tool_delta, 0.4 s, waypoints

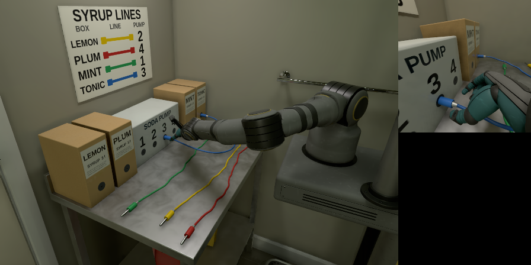R -100 476 958, -68 64 35, 46 0 89, 24, tips 13 14 104, 13 65 106, 5 37 63. Base. Camera 539, 0 43 90, 100 0 0

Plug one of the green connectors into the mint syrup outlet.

R500554433505471457501t500499500i500500500m499500500 B500501500
